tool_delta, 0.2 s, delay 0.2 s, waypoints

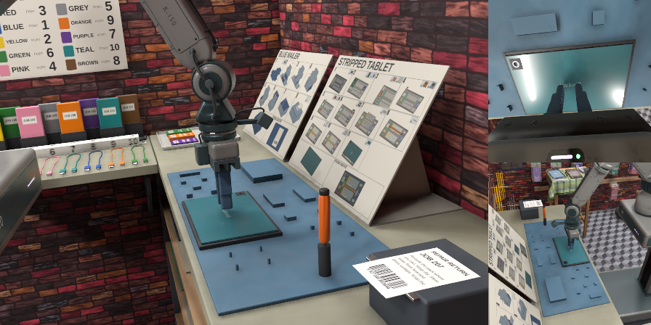R -60 316 851, 0 100 0, 25 0 -97, 20. Base. Camera 359, -2 28 96, 100 8 0

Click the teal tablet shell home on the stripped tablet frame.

R500502508500500500500 B500500500
